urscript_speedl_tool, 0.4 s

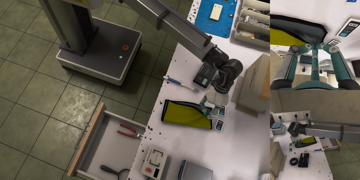R 329 939 267, -12 89 -45, 83 -15 -53, 3, tips 0 -10 145, 9 6 146, -7 4 147. Camera 1242, 0 93 38, 100 0 0

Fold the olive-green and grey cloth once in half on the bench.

speedl(in_tool([0.024, -0.001, -0.022, -0.07, -0.06, -0.14]), a=5)
rq_move(200)
set_thumb([0.000, 0.000, 0.000])
set_index([0.000, 0.000, 0.000])
set_middle([0.000, 0.000, 0.000])
